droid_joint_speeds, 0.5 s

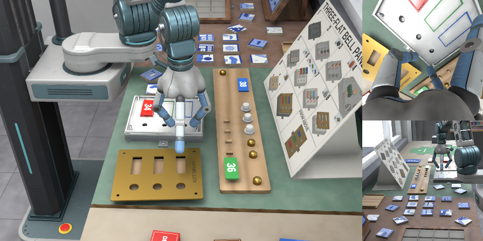R joints -2 67 15 109 0 57 -66, 378 -319 65, -1 1 -100, 100 3 -1, 35, tips 0 -27 157, 124 0 138, 0 27 157, -124 0 138. Torso joints 501. Base. Camera 457 -1209 725, -7 80 -59, 100 7 -3

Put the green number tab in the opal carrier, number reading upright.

[0.43, -0.70, 0.72, -1.05, 0.00, 0.32, 0.24, 0.79, 0.000, 0.000, 0.000, 0.000, 0.000, 0.000, 0.000, 0.000, 0.000, 0.000, 0.000, 0.000, 0.000, 0.000, 0.000, 0.000]
